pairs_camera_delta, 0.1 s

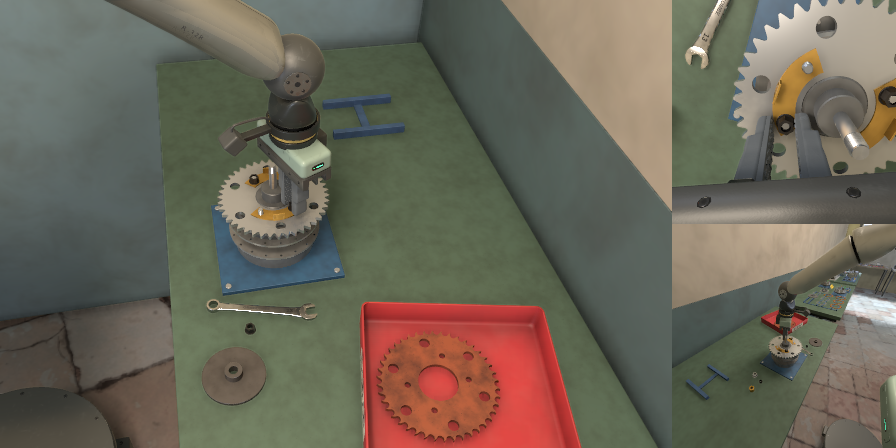R -61 -34 928, -4 69 73, -60 -60 53, 17. Camera 777, 4 -69 -73

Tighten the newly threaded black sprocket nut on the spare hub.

position x=+0 y=-5 z=-4 rotation rx=+0.3 ry=-4.1 rz=-4.4 grip=+9
